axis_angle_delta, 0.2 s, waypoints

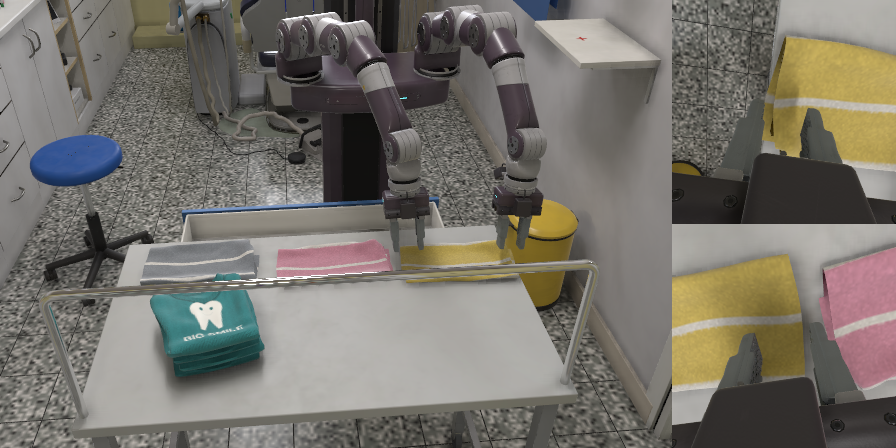R 614 17 855, 20 6 -98, -5 -100 -8, 43. L 628 244 853, 19 -7 -98, -5 -100 6, 34. Base. Camera 1737 -233 1696, -82 7 -57, 9 100 -1

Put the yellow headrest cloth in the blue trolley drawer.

right position: 0.5 -0.2 -1.8; rotation: 0.83 -0.11 -0.54 3.6
left position: 1.1 -0.6 -1.7; rotation: -0.81 -0.39 -0.44 0.7; gripper: 3.1
base: -0.1 0.0 0.0
